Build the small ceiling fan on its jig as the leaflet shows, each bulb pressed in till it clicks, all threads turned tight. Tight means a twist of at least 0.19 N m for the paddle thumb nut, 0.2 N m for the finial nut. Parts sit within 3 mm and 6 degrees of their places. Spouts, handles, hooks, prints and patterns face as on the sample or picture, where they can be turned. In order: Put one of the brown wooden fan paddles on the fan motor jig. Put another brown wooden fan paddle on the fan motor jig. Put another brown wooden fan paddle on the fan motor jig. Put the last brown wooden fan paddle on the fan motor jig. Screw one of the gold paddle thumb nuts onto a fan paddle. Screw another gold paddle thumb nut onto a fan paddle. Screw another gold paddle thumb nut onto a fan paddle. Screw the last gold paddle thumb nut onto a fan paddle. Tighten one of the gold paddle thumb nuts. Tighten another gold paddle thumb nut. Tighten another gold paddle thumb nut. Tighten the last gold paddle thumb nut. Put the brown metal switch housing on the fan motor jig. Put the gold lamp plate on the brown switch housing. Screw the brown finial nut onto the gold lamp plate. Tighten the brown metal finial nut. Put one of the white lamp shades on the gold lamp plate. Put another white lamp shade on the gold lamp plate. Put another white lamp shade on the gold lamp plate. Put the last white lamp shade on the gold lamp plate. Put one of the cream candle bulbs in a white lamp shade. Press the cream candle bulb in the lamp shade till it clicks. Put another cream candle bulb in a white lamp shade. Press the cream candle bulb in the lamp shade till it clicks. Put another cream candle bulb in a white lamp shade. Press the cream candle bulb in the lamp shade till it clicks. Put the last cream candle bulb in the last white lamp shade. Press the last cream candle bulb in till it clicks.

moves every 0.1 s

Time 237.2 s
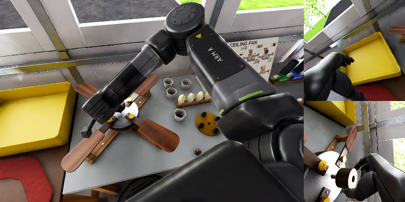C552 R462616338537581545424499565033t517512624i516575625m507545563r490543556l478542551e523541339 L369580289500600500547500412096t515512623i521394624m504394625r487393622l472396602e370541190 E472552

R502505499
R502505499
R501505499
R501504500
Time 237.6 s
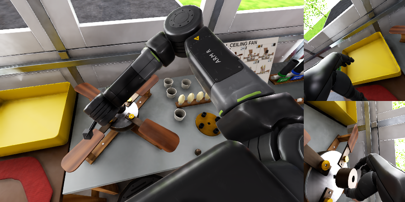C552 R462619337537581545424499565033t517512624i516575625m507545563r490543556l478542551e522543339 L369580289500600500547500412096t515512623i521394624m504394625r487393622l472396602e370541190 E472552

R501504500
R501505500
R501505499t501531494
R502505499
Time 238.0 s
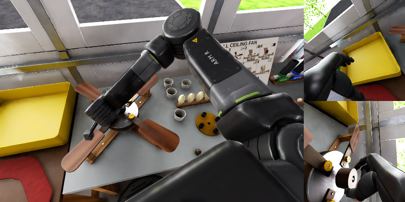C552 R462621338537581545424499565033t517512624i516575625m507545563r490543556l478542551e521544339 L369580289500600500547500412096t515512623i521394624m504394625r487393622l472396602e370541190 E472552

R502504499
R501505500
R501504500
R501505500
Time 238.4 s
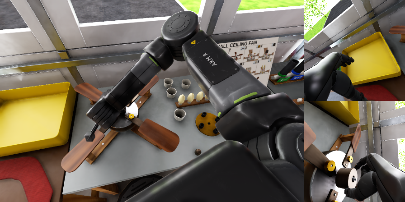C552 R462624338537581545424499565033t517512624i516575625m507545563r490543556l478542551e521545339 L369580289500600500547500412096t515512623i521394624m504394625r487393622l472396602e370541190 E472552

R501504499
R501505499
R502504499
R502503500
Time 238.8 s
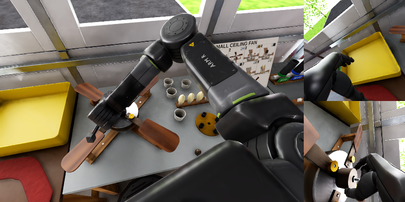C552 R462626337537581545424499565033t517512624i516575625m507545563r490543556l478542551e520547338 L369580289500600500547500412096t515512623i521394624m504394625r487393622l472396602e370541190 E472552

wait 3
Rt501516498i501485497
Rt501500500i500499500
Rt500499500i500501500
Rt500498500i500501500
Rt500498500i500501500
